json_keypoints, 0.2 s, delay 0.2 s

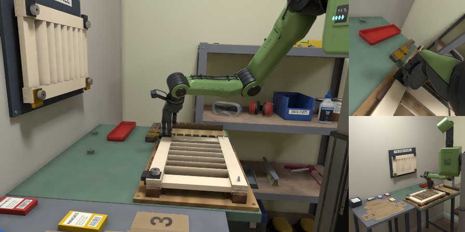R 389 -481 62, 4 1 -100, -26 -97 -2, 14, tips 6 31 123, 24 58 125, 4 61 125, -10 43 56. Base. Camera 745 459 364, -37 -90 -23, -93 37 4
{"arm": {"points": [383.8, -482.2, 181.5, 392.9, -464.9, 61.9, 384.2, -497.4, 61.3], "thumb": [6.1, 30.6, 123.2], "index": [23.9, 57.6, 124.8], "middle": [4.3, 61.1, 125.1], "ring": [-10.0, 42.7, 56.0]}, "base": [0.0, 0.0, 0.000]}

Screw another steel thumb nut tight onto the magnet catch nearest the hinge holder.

{"arm": {"points": [385.0, -483.2, 180.1, 391.7, -471.0, 60.5, 383.3, -489.6, 59.9], "thumb": [23.3, 64.9, 108.0], "index": [20.4, 42.6, 118.5], "middle": [5.0, 42.8, 116.8], "ring": [-10.0, 42.4, 55.7]}}
